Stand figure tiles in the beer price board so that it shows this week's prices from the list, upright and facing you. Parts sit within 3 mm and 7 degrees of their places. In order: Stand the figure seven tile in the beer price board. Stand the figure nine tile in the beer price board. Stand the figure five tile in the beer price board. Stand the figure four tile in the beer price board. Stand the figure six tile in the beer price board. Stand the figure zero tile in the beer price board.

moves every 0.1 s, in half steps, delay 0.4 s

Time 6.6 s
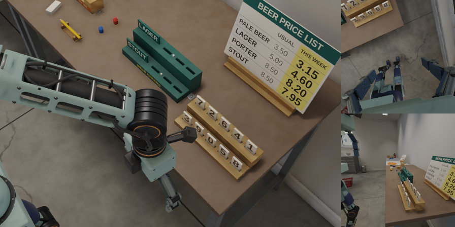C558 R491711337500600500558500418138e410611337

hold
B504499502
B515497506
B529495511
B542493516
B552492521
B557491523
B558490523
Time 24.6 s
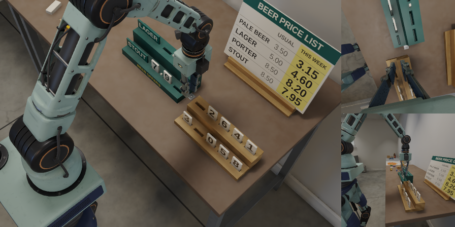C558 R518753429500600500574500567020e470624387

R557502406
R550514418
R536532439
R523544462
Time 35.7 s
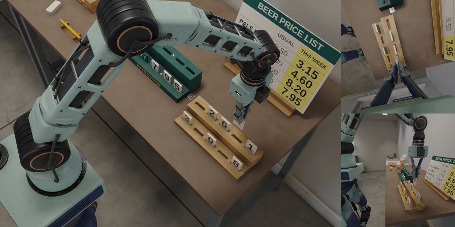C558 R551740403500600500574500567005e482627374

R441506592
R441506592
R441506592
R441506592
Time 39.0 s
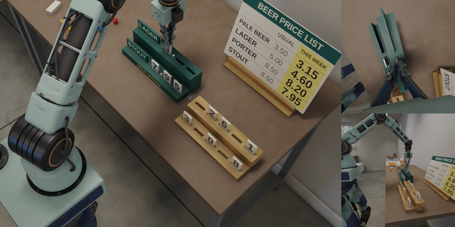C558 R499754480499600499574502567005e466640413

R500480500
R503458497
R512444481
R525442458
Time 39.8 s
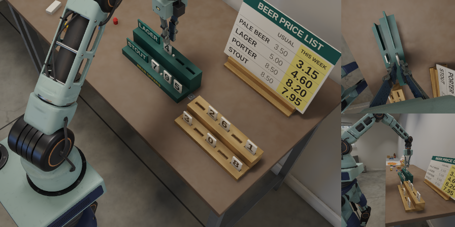C558 R501744478499600499574501567013e465637410

R557508406500500500500
R556508408
R556508408
R556508411
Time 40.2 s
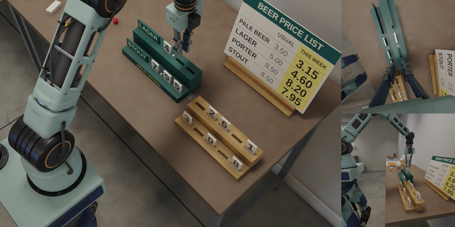C558 R513741460499600499574501567020e467630400

R556510411
R557510406501500499500
R557510406
R554512414
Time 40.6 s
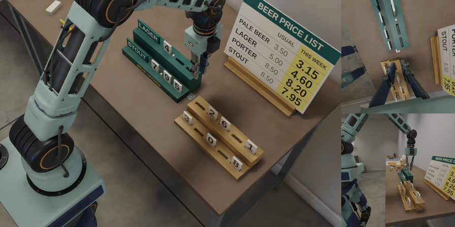C558 R525743440499600500574501567020e471627391

R546522425
R537530441
R522534463
R508530485
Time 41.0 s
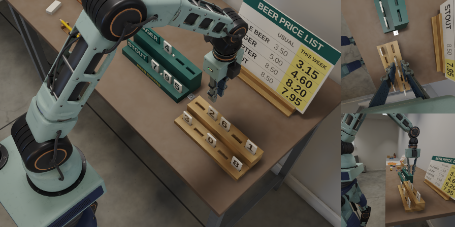C558 R538745420500600501574500567020e476626382

R501520496
R500506500
hold
hold
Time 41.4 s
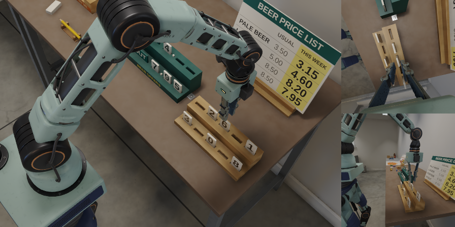C558 R545752409499600501574500567020e482629378

hold
R500508500
R500518500
R500526500
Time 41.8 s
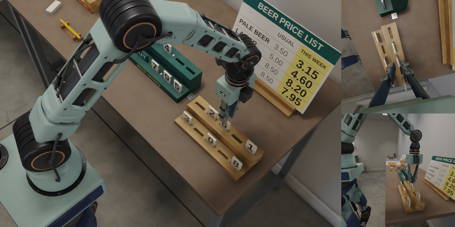C558 R545753409500600500574500567020e483630378

R500526500499502499500
R500520500
R500512500500500500500
hold
R500504500
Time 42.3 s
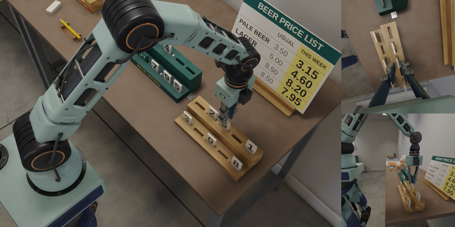C558 R545757409500600500574500567020e485631379

hold
R500500500500500500480
hold
hold
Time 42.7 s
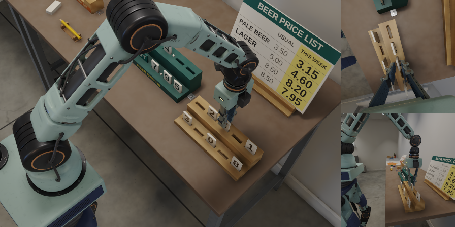C558 R545760409500600500574500567020e486632380

hold
hold
hold
R500488500
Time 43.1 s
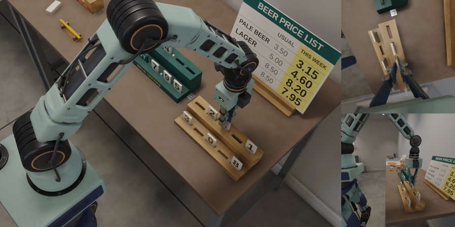C558 R545760409500600500574500567008e486632380

R500468500
R499446501e473478497
R500426503
R490420518
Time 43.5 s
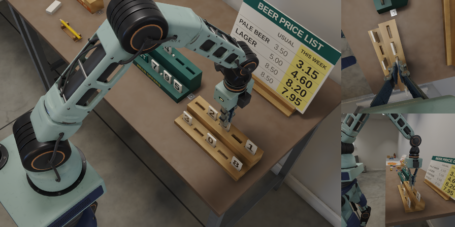C558 R545760409500600500574500567005e486632380

R477428541
R464450567
R455478583
R449496589
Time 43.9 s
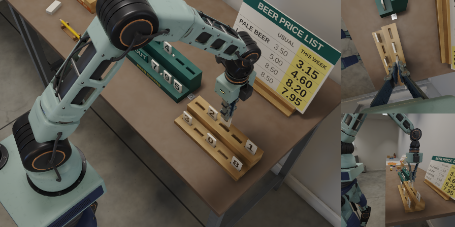C558 R545749409500600500574500567005e481628379

R448500591
R449500589
R450500592
R449500589
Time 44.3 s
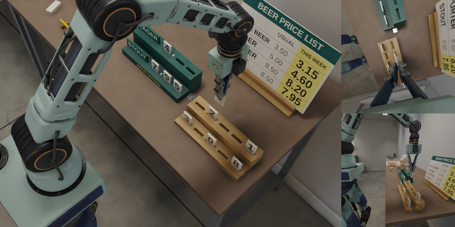C558 R537738422500600500574500567005e473624381

R449500589
R449502589
R449504589
R457516577
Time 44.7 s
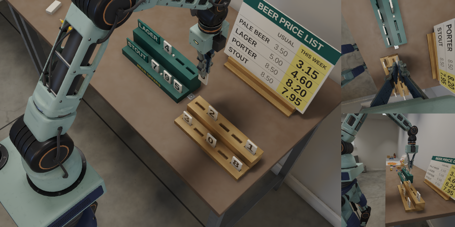C558 R526738442500600499574500567005e470626389

R469534555
R483542531
R493538510
R500526500
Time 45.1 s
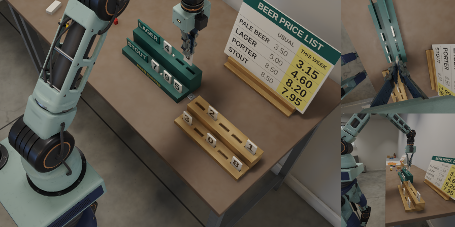C558 R514738461500600499575500567005e468629398

hold
R500502500
hold
hold
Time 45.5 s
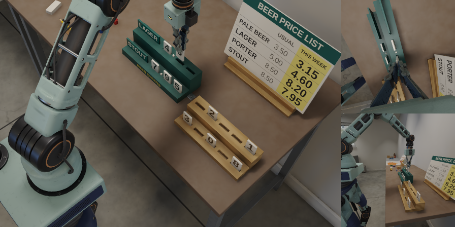C558 R510746469500600499574500567005e468634405

R500504500500498500500
R500512500
R500520500
R500524500
R500522500
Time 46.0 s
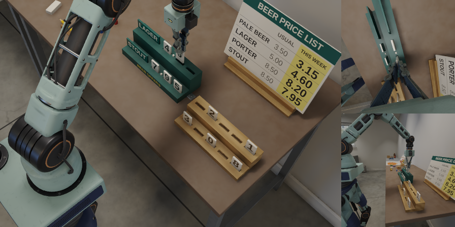C558 R510747469500600500575500567005e469634405

R500518500
R500510500
hold
hold
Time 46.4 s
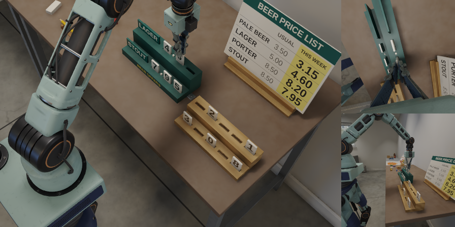C558 R510751469500600500574500567005e470636406

R500502500499500501510
R500502500499500501507
hold
hold
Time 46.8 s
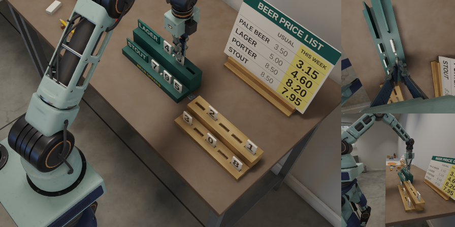C558 R510753469500600500574500567005e470637407

R500488500
R500468500
R505452486e485474481
R512446463e484466467
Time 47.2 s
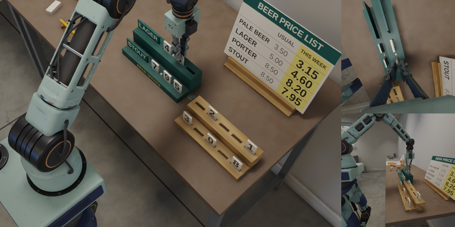C558 R510754469499600499574501567013e471637407

R522460437
R531488412
R536510400500500500507
R534520399
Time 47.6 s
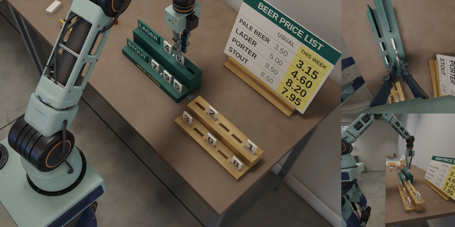C558 R510746467499600499574501567013e469634405

R534522396
R534522399
R536522400
R534524399
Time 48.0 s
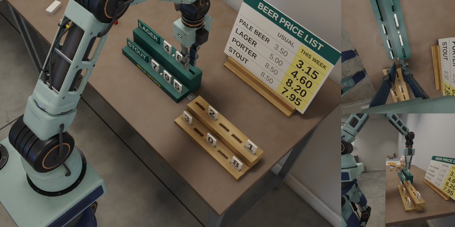C558 R517744448500600500574500567020e469627394

R533524401
R533524401
R532530408
R526538424
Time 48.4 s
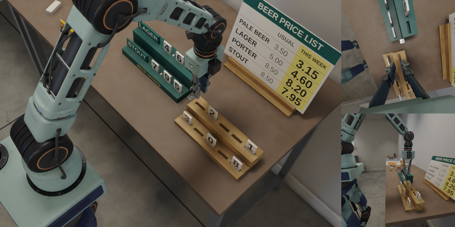C558 R525750425499600500574500568020e472624385

R516540450
R508536473
R504526490500502497500e510510509
R500512497
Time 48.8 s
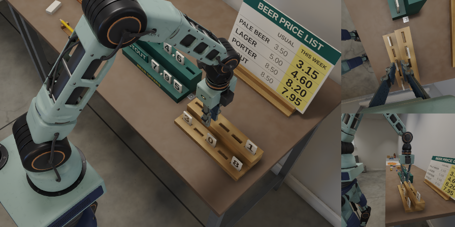C558 R533756405499600500574500568020e477625377

hold
hold
hold
R501510501
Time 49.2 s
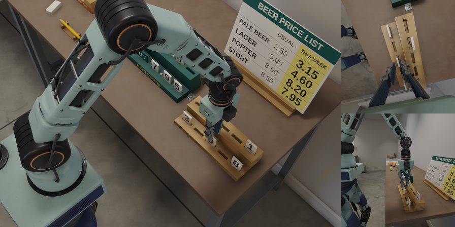C558 R535763399500600500574500567020e481627375

R501518501499498501500
R501524501
R500526500
R499520499
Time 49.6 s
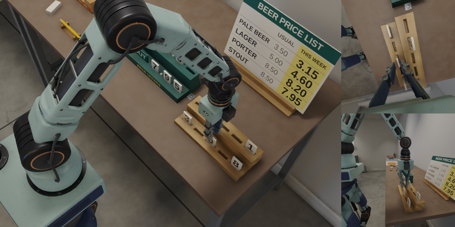C558 R534763399500600500574500567020e481627376

R499512499
R500506500
hold
R500500500
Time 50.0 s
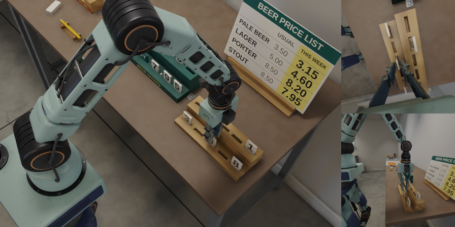C558 R535768400500600500574501568020e484630377

R500500500500500500480
hold
hold
hold
hold
